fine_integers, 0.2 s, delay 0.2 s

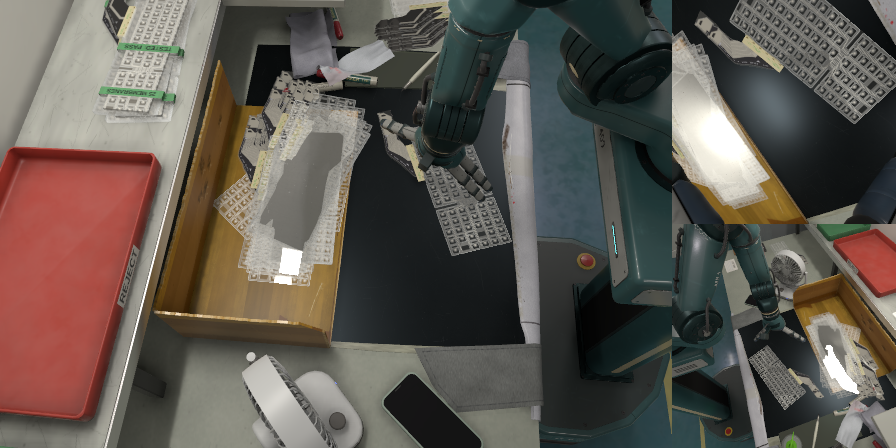R 379 -59 164, 3 -31 -95, -84 50 -20, 106, tips 0 -93 100, 10 93 101, -10 93 101. Camera 429 429 933, 11 -43 -90, -99 -10 -7
37865,-5910,16422,14425,-26166,4428,10590,0,-9329,9955,967,9328,10107,-967,9328,10106

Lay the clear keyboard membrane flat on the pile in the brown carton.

34953,-8605,12430,3822,-29836,1040,10590,0,-9364,9954,967,9381,10080,-967,9381,10080
